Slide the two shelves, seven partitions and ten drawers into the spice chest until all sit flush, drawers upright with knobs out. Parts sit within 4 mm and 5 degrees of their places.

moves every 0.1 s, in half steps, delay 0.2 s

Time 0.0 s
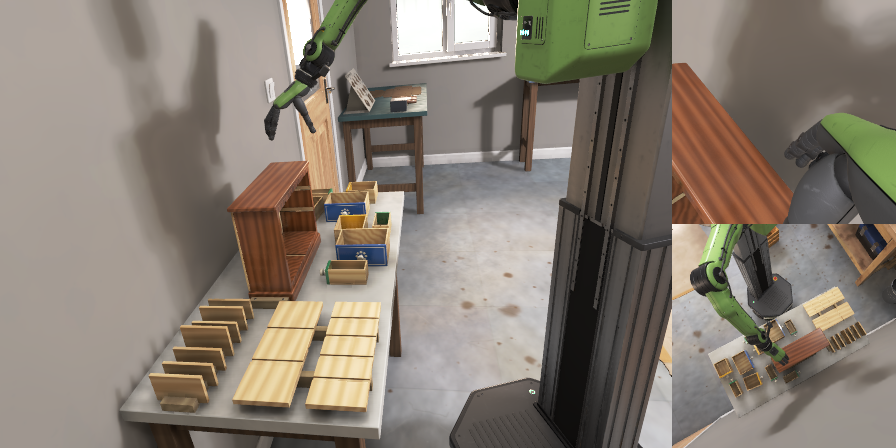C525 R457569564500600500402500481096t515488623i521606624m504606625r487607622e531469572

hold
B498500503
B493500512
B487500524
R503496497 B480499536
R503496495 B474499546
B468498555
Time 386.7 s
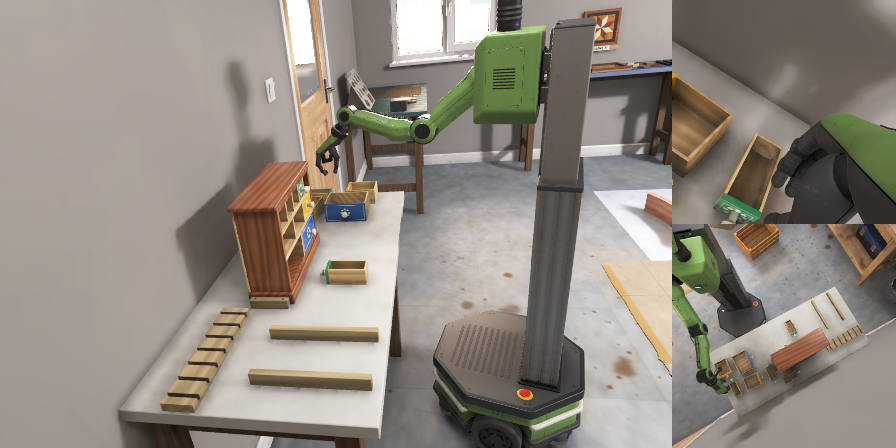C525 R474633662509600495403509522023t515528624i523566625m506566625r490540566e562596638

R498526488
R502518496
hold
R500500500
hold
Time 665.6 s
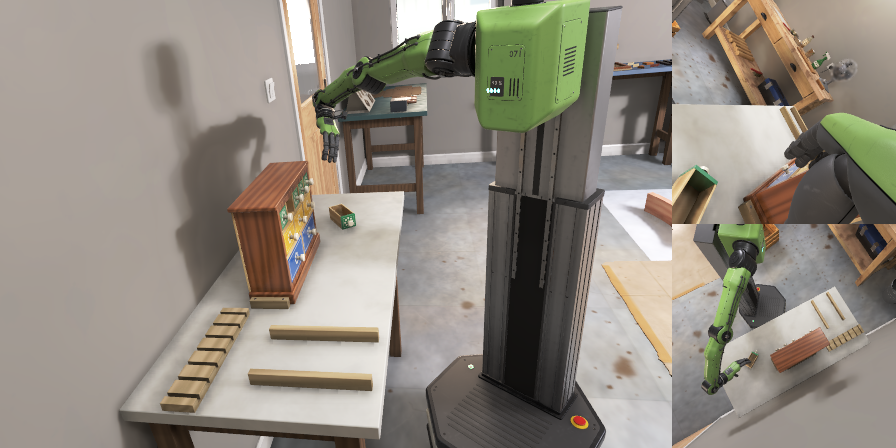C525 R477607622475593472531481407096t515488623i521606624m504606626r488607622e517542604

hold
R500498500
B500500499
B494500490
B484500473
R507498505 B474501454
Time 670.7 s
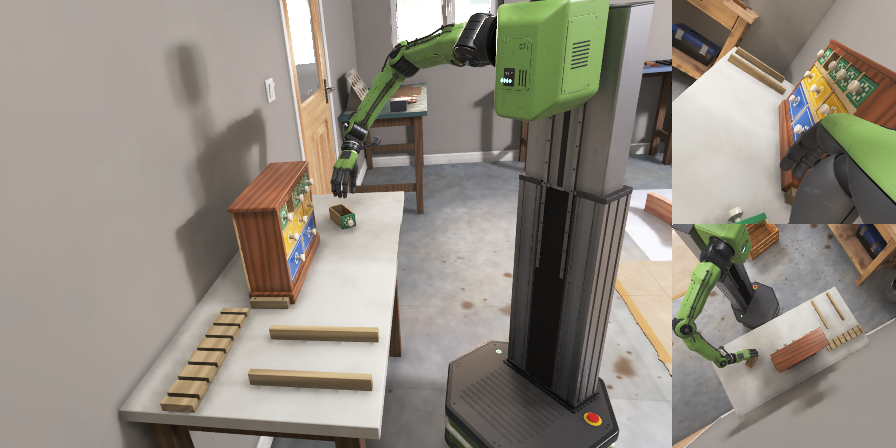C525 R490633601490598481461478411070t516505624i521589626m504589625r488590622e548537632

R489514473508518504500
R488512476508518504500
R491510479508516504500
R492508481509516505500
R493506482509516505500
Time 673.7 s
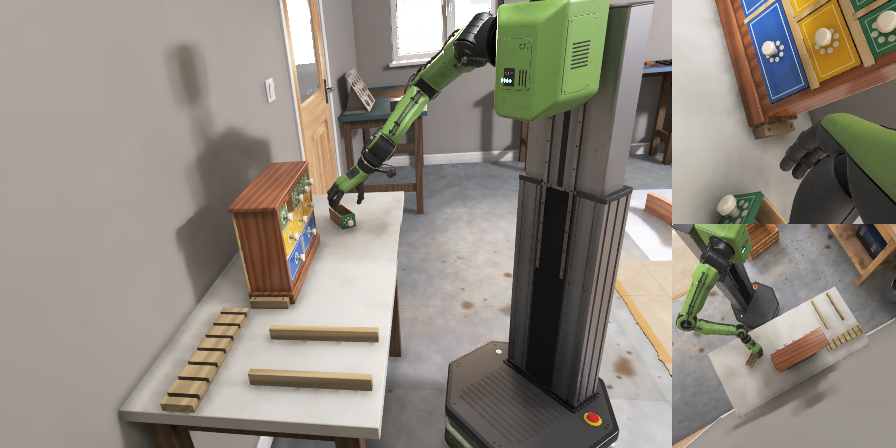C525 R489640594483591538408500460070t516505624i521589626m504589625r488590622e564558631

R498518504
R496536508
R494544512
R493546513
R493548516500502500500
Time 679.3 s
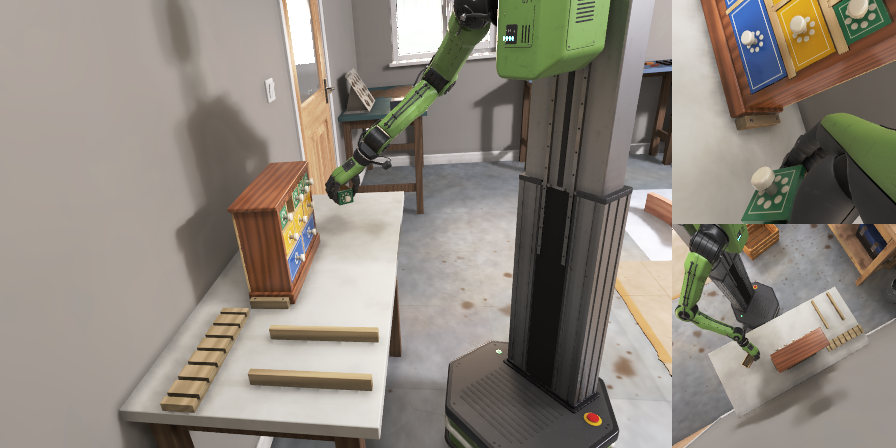C525 R487635600483591539408500461046t515515624i520576625m504576625r488575622e572553623

hold
R511486491503492500500
R523472481506486498500
R536462471505480496500
R547460462505474493500
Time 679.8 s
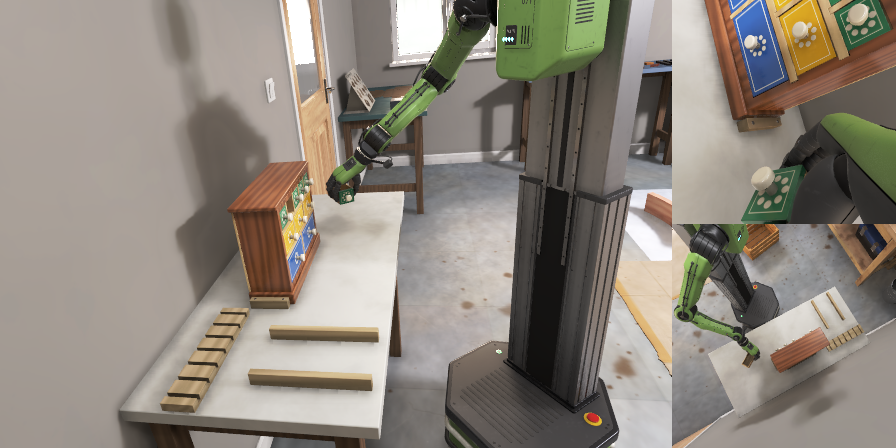C525 R488634599482590539410501457046t515515624i520576625m504576625r488575622e572552624

R559458452507470492500
R570456446505470491500
R577458446503470488500
R581462448502470486500
R584466451500472484500
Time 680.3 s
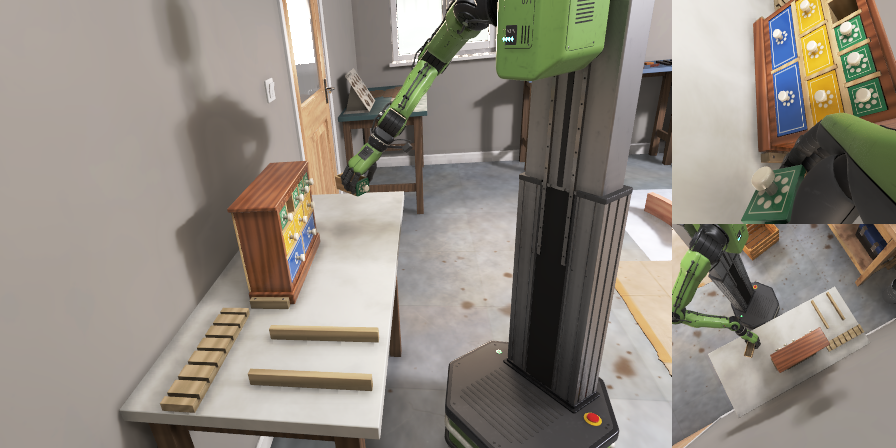C525 R502622586479590538424509436046t515515624i520576625m504576625r488576622e570538632

R583466454500474484500
R579468457499476486500
R571472464499480486500
R559476471498484488500
R549480478498488488500
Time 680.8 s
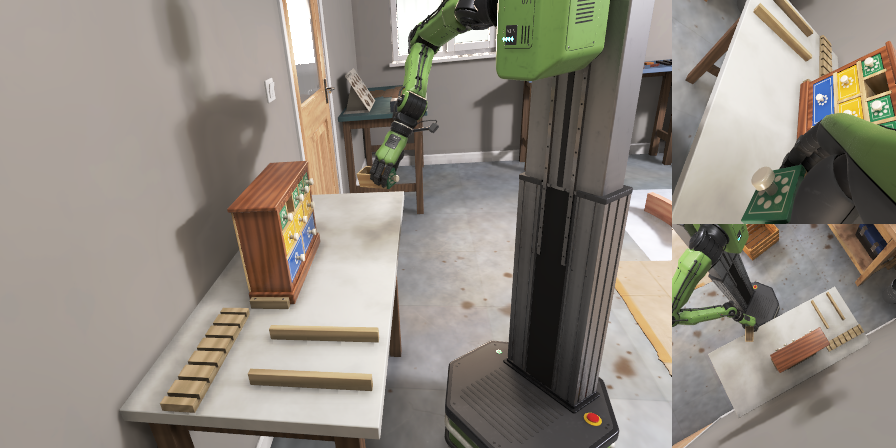C525 R524614573481592533443518419046t515515624i520576625m504576625r488576622e564524636

R539484484498490491500
R527490489498492494500
R515494493
hold
hold
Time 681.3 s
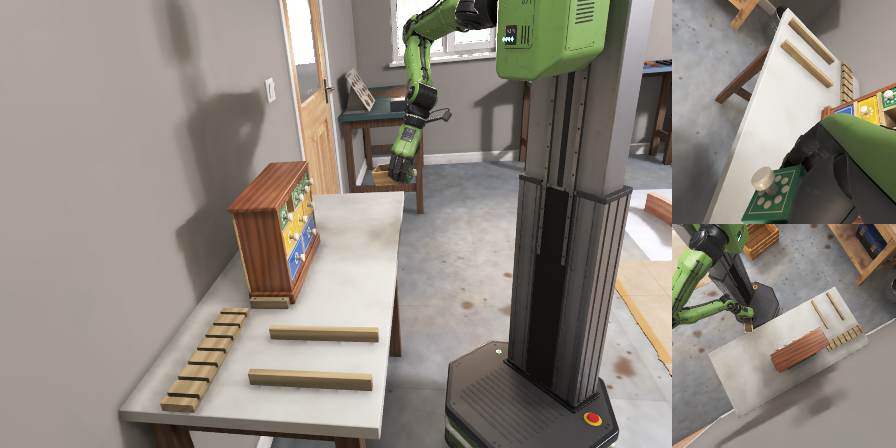C525 R535610568485594531453521414046t515515624i520576625m504576625r488576622e560519636

hold
R500500500500500500500 B503500496
B511500482
B522499462
R496500498 B532498441
B537497429
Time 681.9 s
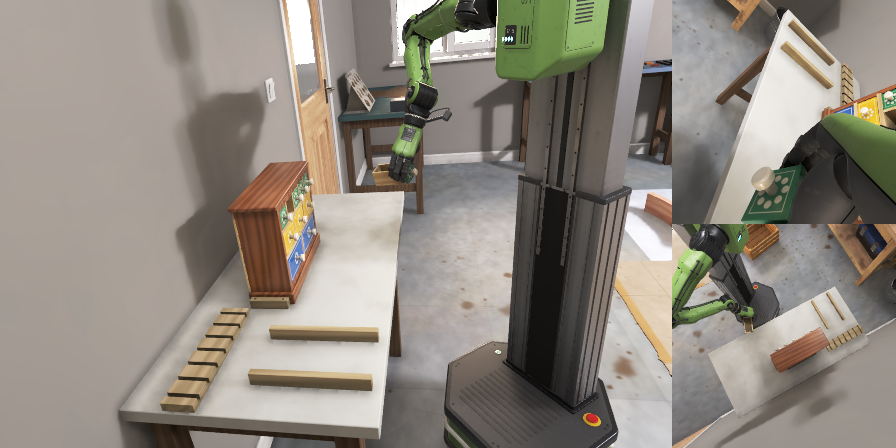C525 R534609568486594530453520414046t515515624i520576625m504576625r488576622e559519636

B538497428
B534497434
B526497448
B515498467
B505498491
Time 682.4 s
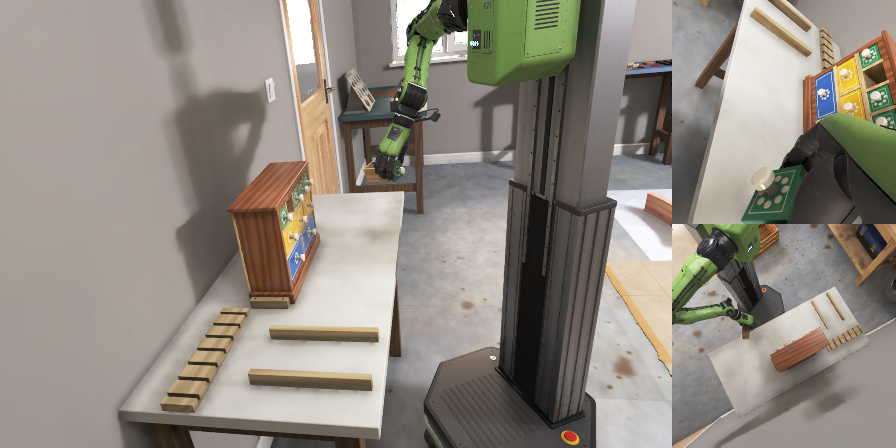C525 R526610576492594533436521426046t515515624i520576625m504576625r488576622e565519638

B500498512
B499498529
R499498498 B499498542
R495498497 B498498553
B497498562
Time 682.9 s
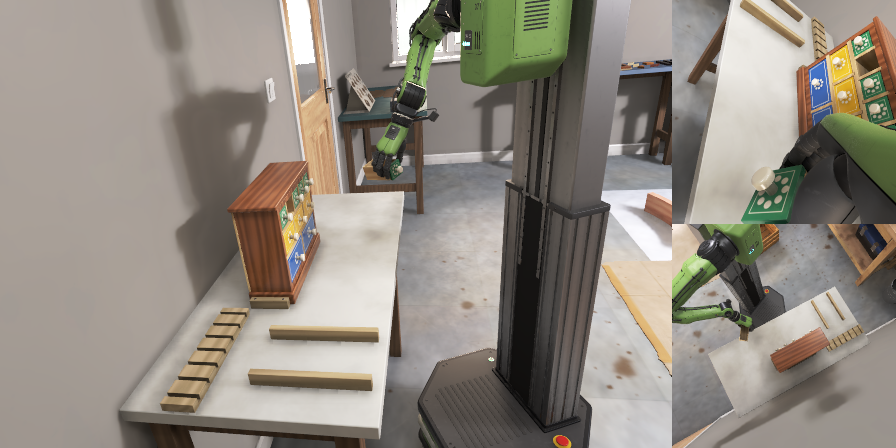C525 R525610578493594533435520427046t515515624i520576625m504576625r488576622e564519638

B497498569
B497498573
B497498575
B497498574
B497498571
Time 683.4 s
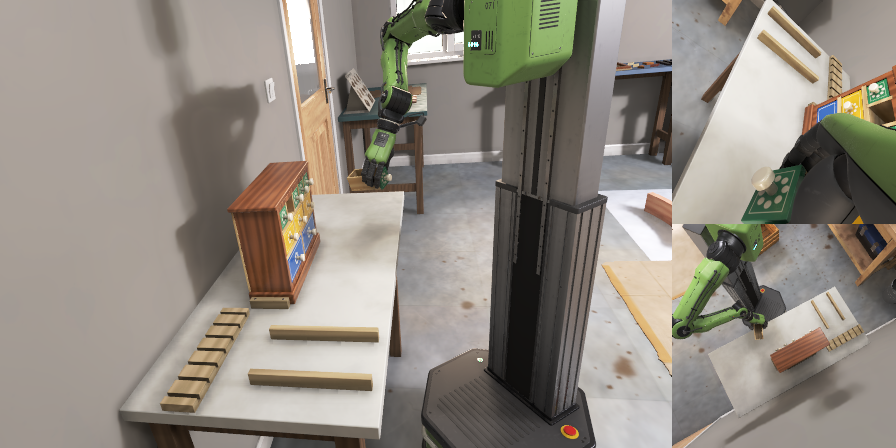C525 R514609559485594530453521414046t515515624i520576625m504576625r488576622e538518627

B497498565
B498498556
B498498547
R500500500 B499498535
B499498522
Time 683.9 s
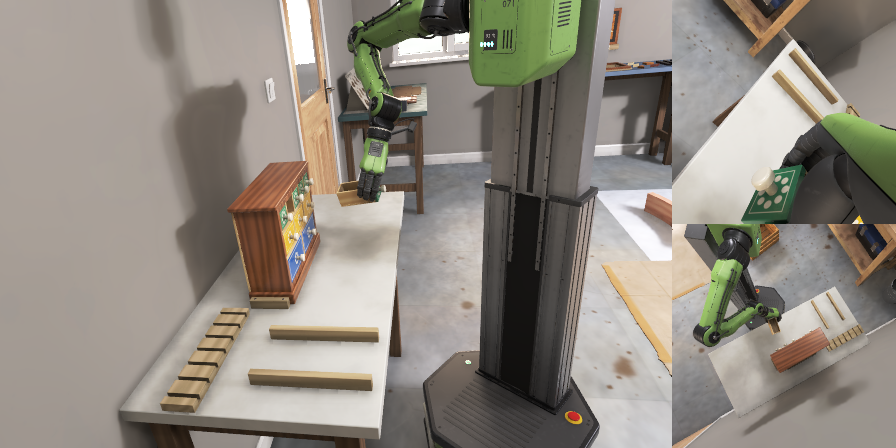C525 R508609537478594526477521405046t515515624i520576625m504576625r488576622e514518609

B500498509
R501500502
hold
hold
hold
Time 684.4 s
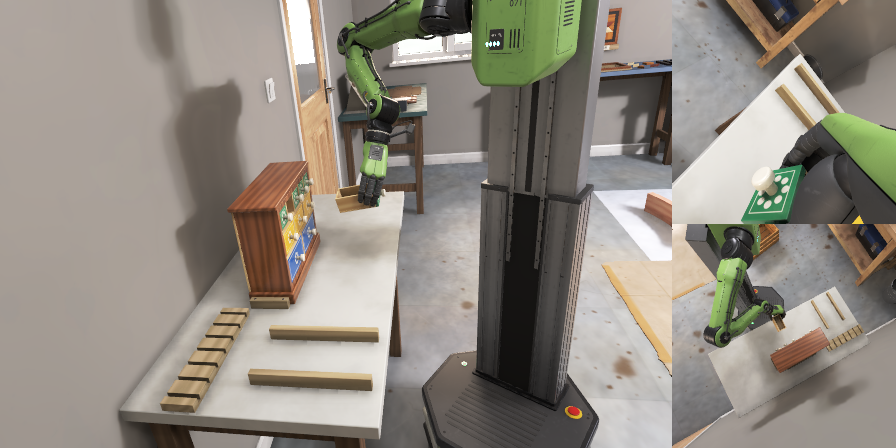C525 R507609531476594524484521403046t515515624i520576625m504576625r488576622e508518603

R490496485494498502500 B500500500
R479492471489498506500
R471490464486498508500
R469488461485496507500
R469486458485496507500
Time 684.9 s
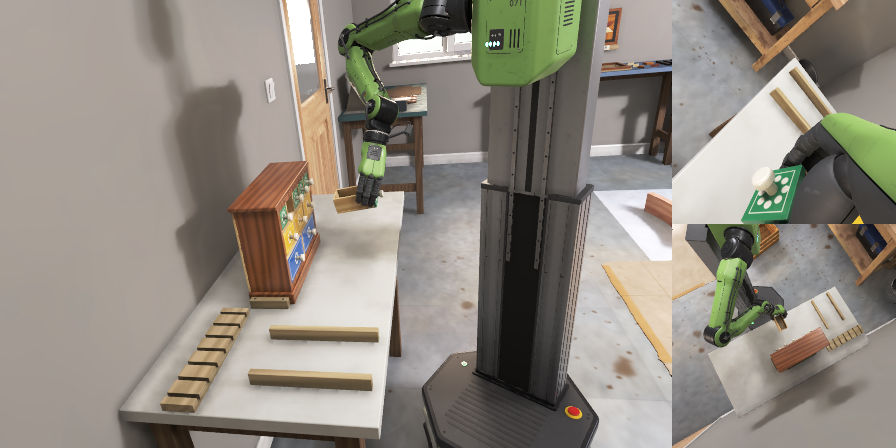C525 R505609528474595520484517403046t515515624i520576625m504576625r488576622e509520603

R469486458483496508500
R470484460483496508500
R468484464486496508500
R460492473488498507500
R456502484491498505500
